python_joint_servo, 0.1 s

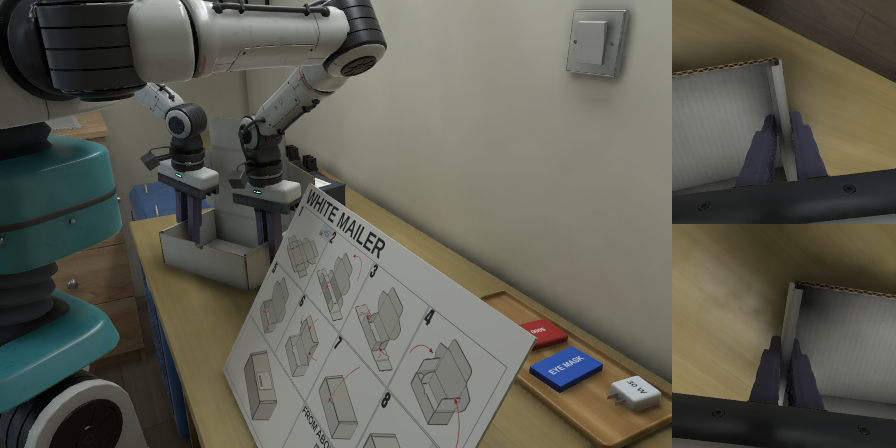R joints 90 23 -123 97 -94 57 -105, 430 -111 30, 1 0 -100, 0 100 0, 9. L joints 93 16 -126 93 88 -63 78, 428 116 33, 0 15 -99, 0 99 15, 18. Torso joints 398. Base. Camera -289 -738 494, 77 51 -38, 54 -84 -3
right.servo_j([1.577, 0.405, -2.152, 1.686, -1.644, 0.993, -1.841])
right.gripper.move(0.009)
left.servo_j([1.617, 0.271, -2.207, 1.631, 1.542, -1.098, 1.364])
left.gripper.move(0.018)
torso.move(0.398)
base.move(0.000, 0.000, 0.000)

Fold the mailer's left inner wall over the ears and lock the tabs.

right.servo_j([1.577, 0.403, -2.149, 1.678, -1.632, 1.000, -1.854])
right.gripper.move(0.000)
left.servo_j([1.605, 0.207, -2.221, 1.583, 1.552, -1.155, 1.382])
left.gripper.move(0.010)
